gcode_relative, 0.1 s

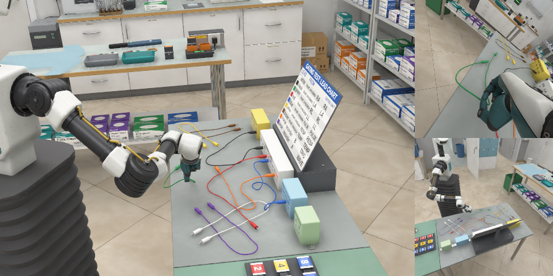R 384 -403 51, -2 4 -100, 89 46 0, 0, tips 18 38 106, 19 51 108, 6 45 62, -10 43 56, -22 42 51. Base. Camera -974 -1109 969, 82 37 -44, 38 -92 -6

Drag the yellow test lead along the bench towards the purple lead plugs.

G91 G1 X-3.5 Y-1.4 Z-10.7 A0.0 B0.0 C0.0 S0.5
